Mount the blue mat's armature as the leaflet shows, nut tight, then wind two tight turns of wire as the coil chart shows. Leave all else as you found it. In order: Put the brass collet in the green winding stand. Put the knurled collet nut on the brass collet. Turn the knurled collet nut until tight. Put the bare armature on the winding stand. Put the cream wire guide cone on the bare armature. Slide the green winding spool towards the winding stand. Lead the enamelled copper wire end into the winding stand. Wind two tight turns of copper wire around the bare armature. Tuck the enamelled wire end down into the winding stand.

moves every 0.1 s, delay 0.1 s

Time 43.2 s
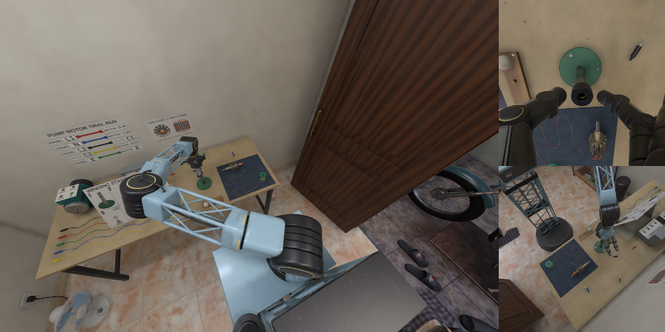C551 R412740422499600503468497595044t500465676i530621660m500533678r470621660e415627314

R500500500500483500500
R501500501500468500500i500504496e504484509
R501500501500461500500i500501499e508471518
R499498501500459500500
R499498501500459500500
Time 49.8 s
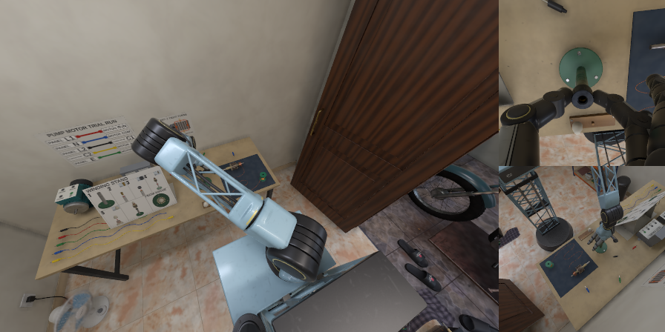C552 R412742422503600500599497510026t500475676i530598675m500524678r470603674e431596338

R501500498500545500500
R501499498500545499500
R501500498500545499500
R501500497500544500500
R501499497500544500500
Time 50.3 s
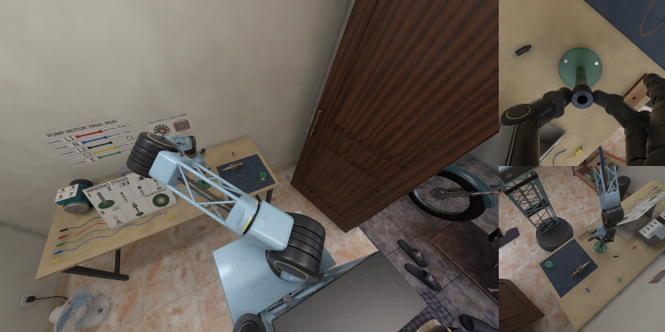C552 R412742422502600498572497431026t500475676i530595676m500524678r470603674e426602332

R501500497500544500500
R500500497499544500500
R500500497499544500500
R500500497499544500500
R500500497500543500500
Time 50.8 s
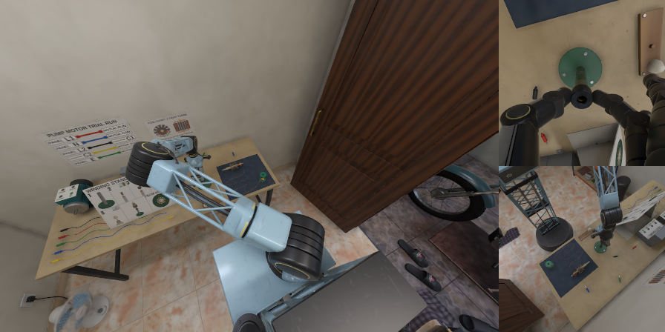C552 R412742422500600497497497400026t500474676i530595676m500523677r470603674e423608328

R499500497499543500500
R499500497499544500500
R499500498499543500500t500517494m500480492
R499499497500542500500
R499500498500542500500
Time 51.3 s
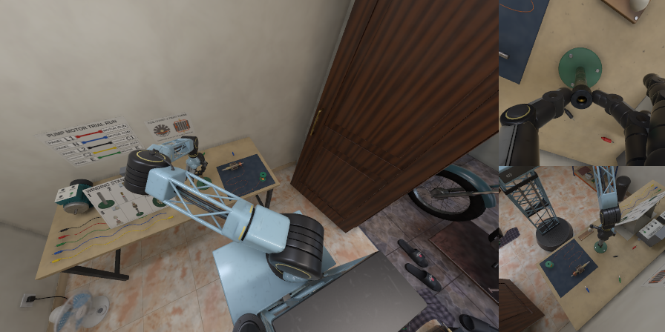C552 R412742422498600498425497434026t500474676i530595676m500523677r470603674e420612325

R499500498499542500500
R499500498499542500500
R499500498500542500500
R499499498500541501500
R499500498500540501500
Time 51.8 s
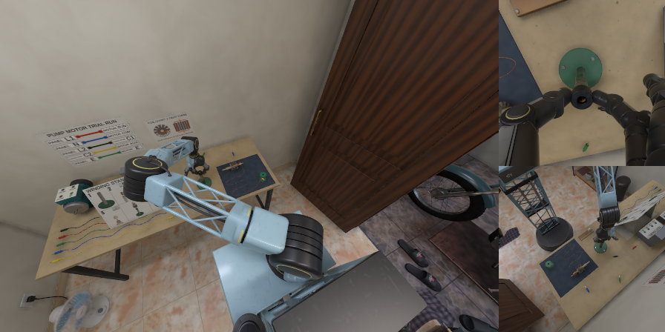C552 R412742422498600500400498508026t500474676i530595676m500523677r470603674e418616321

R499500499500540500500
R499499499500541500500
R499500499500541500500
R499500499500541500500
R500500499500540500500e494520487
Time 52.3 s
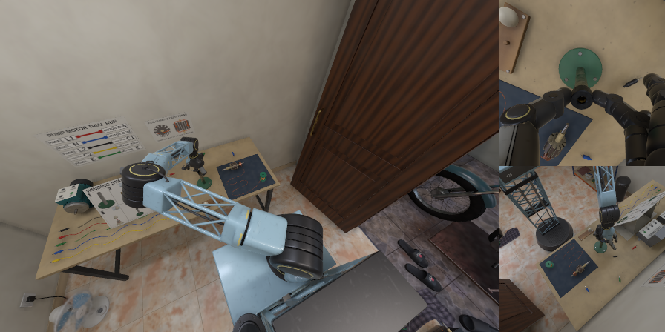C552 R412742422498600502434497575026t500474676i530595676m500523677r470603674e416620318

R500500499500532500500e493528485
R500499499500522500500e494520490
R500500499500517501500
R500500500500516501500
R500499500500516500500
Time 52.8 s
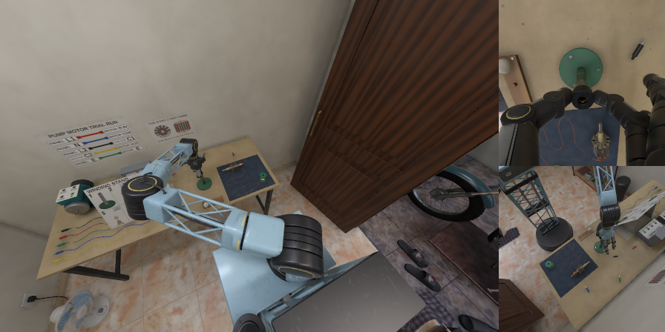C551 R412744422499600503478497597026t500475676i530595677m500525678r470602674e414630313

R500500500500515500500e499508497
R500500499500510500500
R500499499
Rm500477491
hold
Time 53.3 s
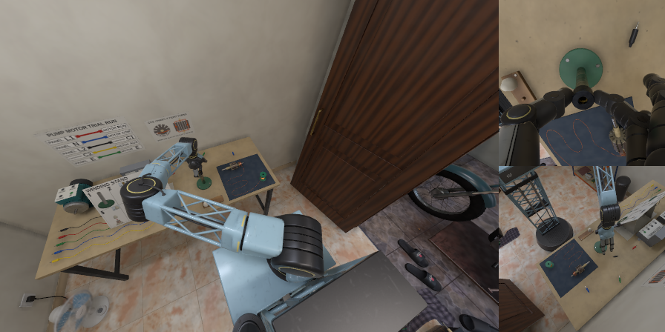C552 R412742422500600503496497600026t500476676i530595677m500525678r470602674e414630312

hold
Rt500508497m500488496r500503498
Rt500500501m500499500r500501500
Rt500499500m500501500
Rt500499500
Rt500499499m500500499
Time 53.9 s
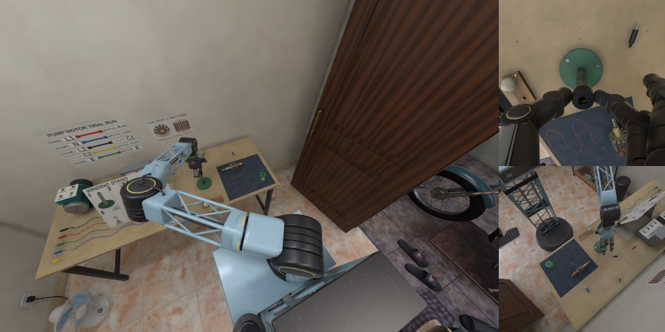C551 R412742422500600503496497600030t500474676i530595677m500527678r470603674e414630312

Rt500498500i500502499m500501500
Rt500493500i500507497m500504500r500505497
Rt500491500i500517491m500508500r500513491
Rt500493500i500522486m500507500r500515489
Ri500519487m500503500r500510493
Ri500514489m500499500
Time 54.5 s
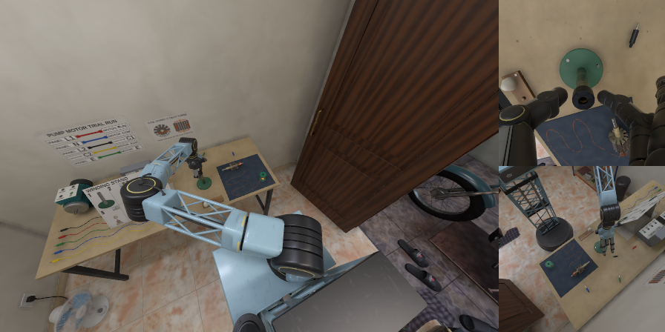C551 R412742422500600503496497600045t500466676i530615665m500534678r470614666e414630312

Ri500508493r500505496e497523490
Ri500505496r500506495e497523490
Rr500507494e497523490
R500500500500491500500r500506494
R500500500500475500500r500504496
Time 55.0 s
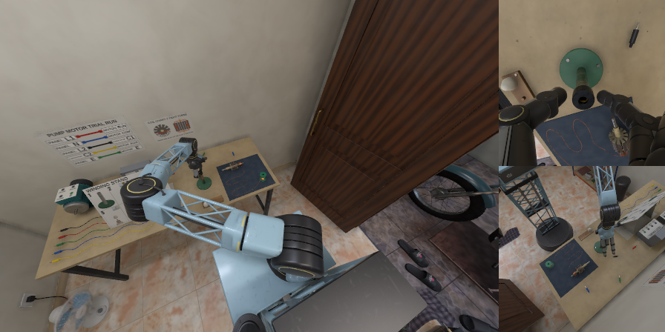C551 R412742422499600503490497600044t500466676i530625657m500533678r470622659e414630312

R501499500500464500500
R501499500500461500500
R500499500500461500500i500500499
R500500500500460500500
R500500500500460500500i500501499
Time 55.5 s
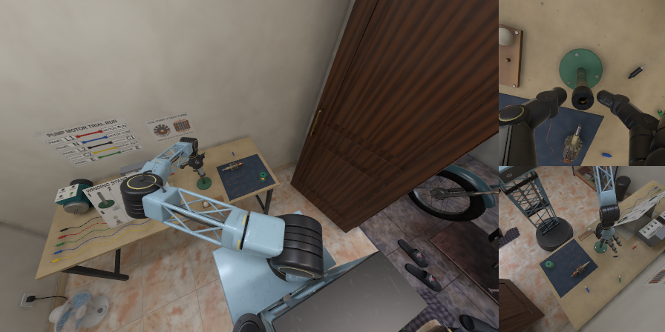C551 R412742421498600502427497569044t500466676i530623658m500533678r470624657e415627314

R501500500500461500500
R501499499500460500500
R501500499500460500500
R500500500500459500500
R500500501499459500500
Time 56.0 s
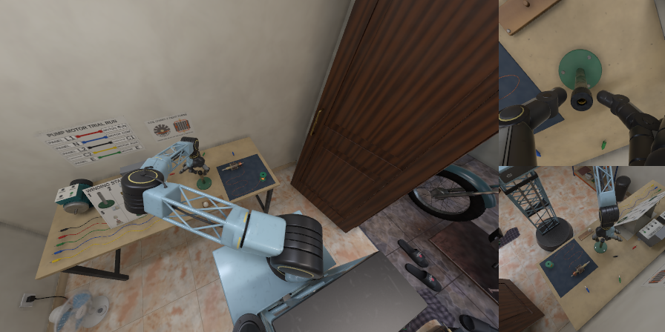C551 R412742421497600500400497499044t500466676i530625657m500533678r470624657e416623317

R501499500499459500500
R501500500500459500500
R500499500500459500500
R500499500500459500500
R500500501500460500500
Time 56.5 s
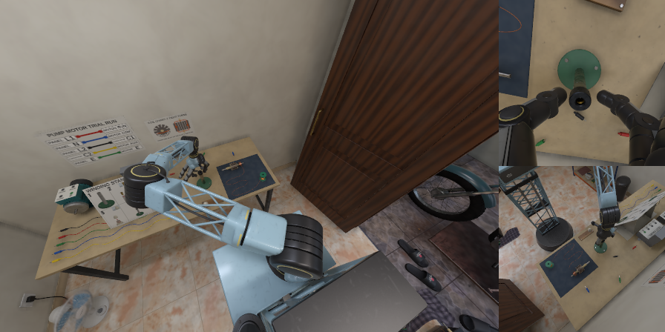C551 R412741421498600498430497429044t500466676i530625657m500533678r470624657e417620320

R501500500500460500500
R501500500500459500500e490547480
R501500500500459500500
R498502499500454500500
R499500500500454501500
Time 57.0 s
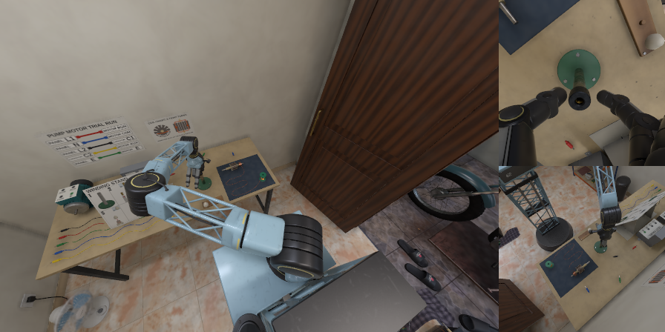C551 R413742421501600497498497400044t500466676i530625657m500533678r470624657e416631316

R501499501500458501500
R500500500500459500500
R499500500500459500500
R500500501500459500500e497512494
R502499501500459500500
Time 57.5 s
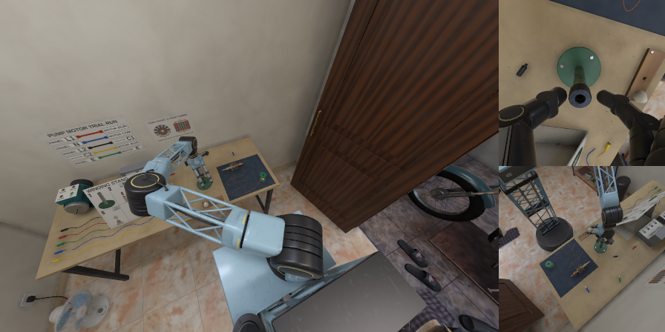C552 R412742422502600498570497428044t500466676i530625657m500533678r470624657e415631315

R500501500500458500500
R499499500500457500500
R501500500500456500500
R500500500500457500500e514438526
R500500500500457500500e540390562
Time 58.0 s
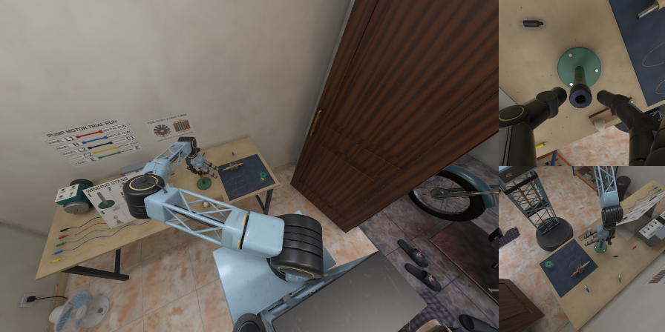C551 R413743422504600500600496497044t500466676i530625657m500533678r470624657e416625318

R497496501500452501500
R493493500501443502500
R491492499501441502500
R495496499500446500500
R499499500500460500500
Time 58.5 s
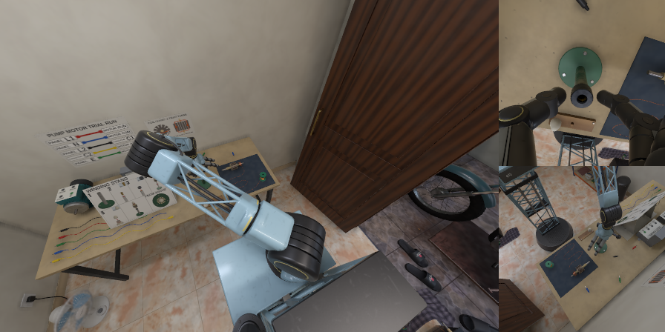C551 R412742422502600502567497574044t500465676i530625657m500532678r470624657e429597335

R501500501500481500500
hold
hold
R500500500
Rt500504500m500497500
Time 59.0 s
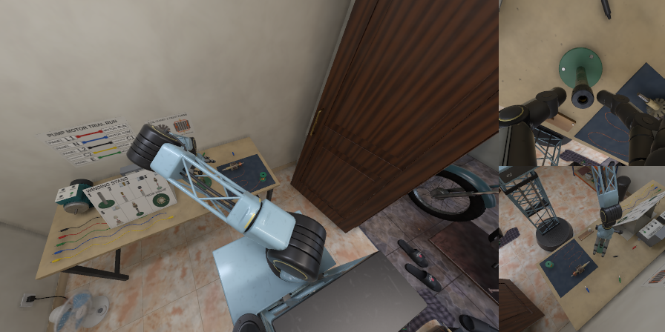C552 R412742422502600503554497584044t500465676i530625657m500532678r470624657e430596336

Rt500506500m500495500
hold
Rt500506500m500495500
Rt500506500m500496500
Rt500506500m500496500
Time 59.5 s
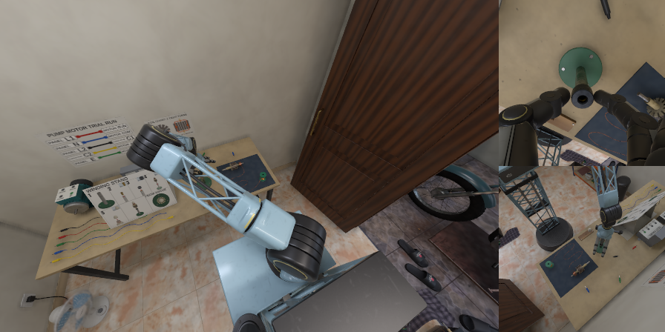C551 R412742422502600503554497584031t500472676i530625657m500527678r470624657e430596336

Rt500506500m500495500
Rt500504498i500499501m500494498r500500501
Rt500513495i500495504m500480493r500495504
Rt500521490i500493506m500467485r500493506
Rt500524490i500493506m500464483r500490509
Rt500525490i500492506m500464483r500493505
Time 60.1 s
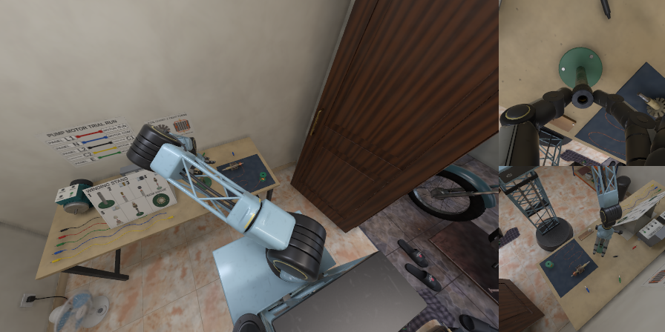C552 R412742422502600503554497584025t500475675i530620661m500524677r470616664e430596336

Rt500522491i500492506m500466485r500495504
Rt500517494i500492506m500474490r500493505
Rt500511496i500492505m500483494r500492505
Rt500511497i500492505r500495503
Ri500492505r500499501
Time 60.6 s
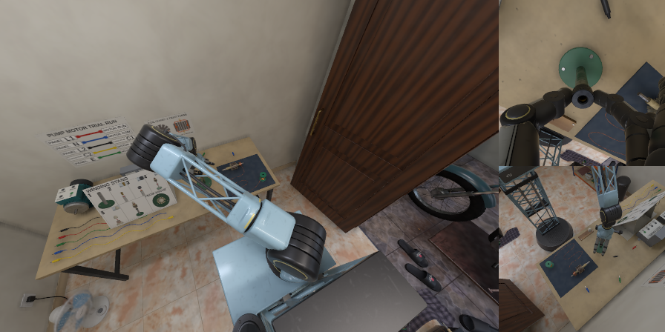C551 R412742422502600503554497584026t500475675i530608669m500524678r470606671e430596336

Ri500492505r500498501
hold
R500499500500508500500i500497502r500498501e495505494
R500499500500526500500i500499500r500498501
R500500500500539500500t500513496m500482494r500498501
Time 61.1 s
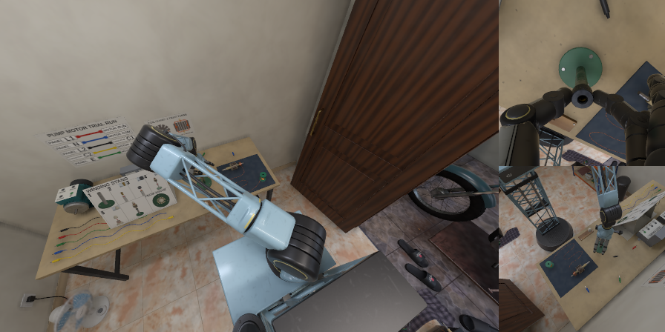C552 R412742422502600502562497579026t500475676i530600675m500524677r470603673e428598334

R500500500500543500500t500516494i500501499m500478492
R501499500500543500500t500518493i500498500m500474490r500498501
R501499500500543500500t500521491i500497501m500469486r500498501
R501500500500543500500t500524490m500466484
R501499499500542500500t500525489i500497501m500464483r500498501
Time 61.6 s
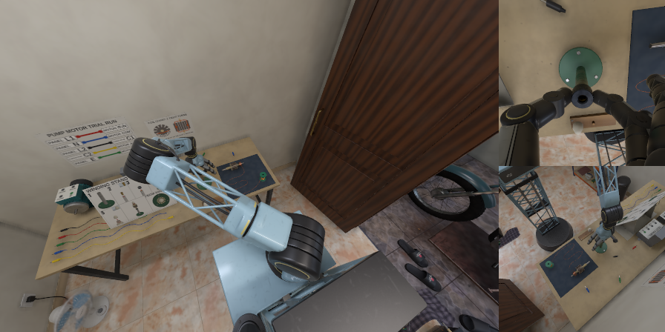C552 R412742422503600500600497509025t500475676i530597675m500524677r470601674e424605329

R501499499500542500500
R501499499500543499500i500498501
R501499499500543499500m500465484r500499500
R501499499500542500500
R501499498500542500500r500498500
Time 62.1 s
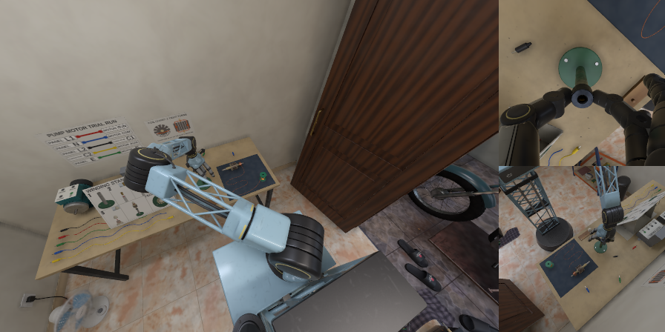C552 R412742422503600498576497435025t500475676i530595676m500523677r470599675e421611326

R501499498500542500500r500497501
R501499498500543500500
R501499498500543500500
R501499498499542500500
R501499498499542500500e496510493
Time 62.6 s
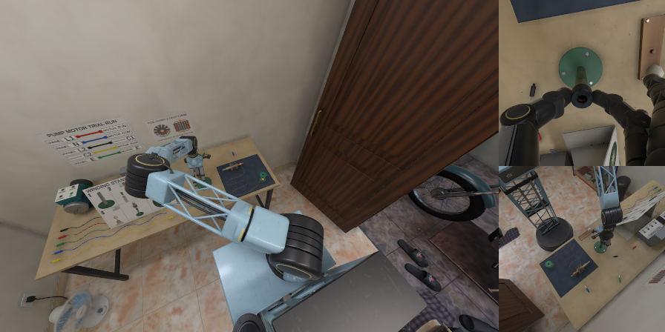C552 R412742422500600498505498400025t500475676i530595676m500523677r470596676e420615324

R500499497500542500500
R500500497500543500500
R500499497500543500500
R500499498499542500500
R500500498499542500500
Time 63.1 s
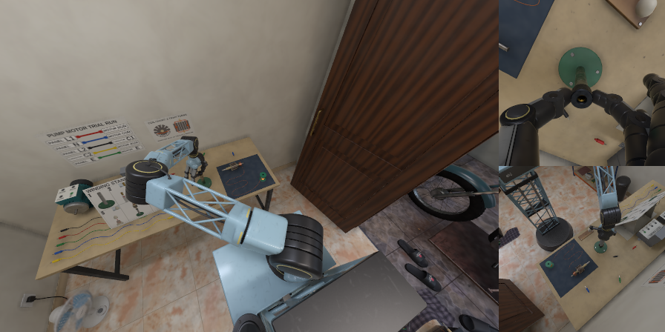C552 R412742422498600498432498427025t500474676i530595676m500522677r470596676e418620321

R500499497500542500500
R500499497500542500500
R499500498500541500500
R499499498500541500500
R499499498500541501500
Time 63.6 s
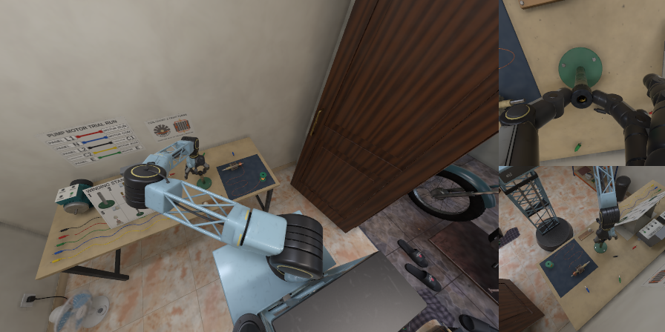C552 R412742422498600500400498497025t500475676i530595676m500523677r470596676e416622318

R499500498500541501500
R499499498500540500500
R499499498499540500500e497508492
R499500498500539500500
R499499498500539500500
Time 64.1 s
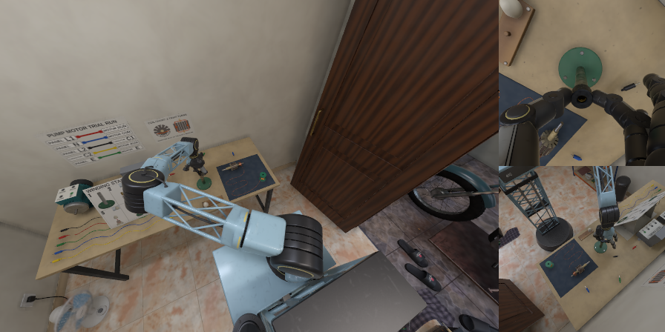C552 R412743422498600502426497567025t500475676i530595676m500523677r470596676e415626315

R499499498500539501500e498507495
R499500499500536501500e498510494
R499499499500521500500
R498499499500507500500
hold
